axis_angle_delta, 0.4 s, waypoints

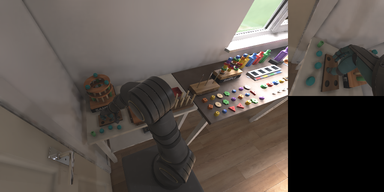R 416 213 113, 2 -1 -100, 50 86 0, 34, tips 12 16 105, 20 63 105, 5 63 106. Base. Camera 12 133 744, 61 -22 -76, -34 -94 0

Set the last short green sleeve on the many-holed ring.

position: -1.7 11.7 -4.8; rotation: 0.50 0.81 0.31 1.3; thumb: 0.0 0.0 0.0; index: 0.0 0.0 0.0; middle: 0.0 0.0 0.0
base: 0.0 0.0 0.0
